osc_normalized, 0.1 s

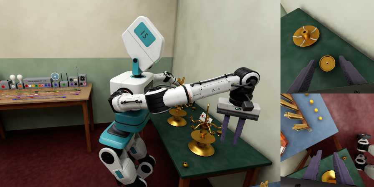R 569 -311 356, 0 8 -100, -99 11 1, 32. L 409 817 33, 8 64 -76, 99 -12 0, 68. Base. Camera 402 -941 741, -30 89 -34, 95 32 2

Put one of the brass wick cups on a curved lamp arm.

[0.000, 0.000, 0.000, 0.000, 0.000, 0.000, 0.50, -0.002, 0.002, 0.001, 0.008, 0.001, 0.002, 0.56, 0.000, 0.000, 0.000]
